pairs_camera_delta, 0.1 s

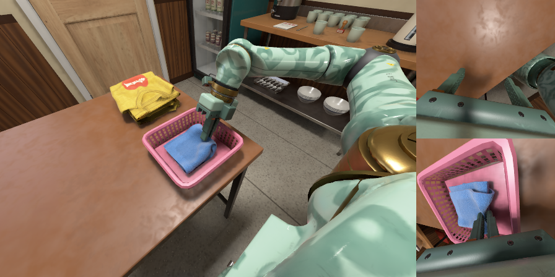R -5 -9 455, -33 81 48, 66 -16 73, 8. L -400 189 137, 6 61 79, 98 12 -16, 89. Base. Head -43 49. Camera 380, 0 -66 -75

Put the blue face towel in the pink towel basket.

R: position x=+0 y=+1 z=+2 rotation rx=+0.0 ry=-0.1 rz=+0.1 grip=-3 | L: position x=+0 y=+0 z=+0 | base forward=+0 left=+0 turn_left=+0.0 | head pan=+0.2 tilt=-0.1
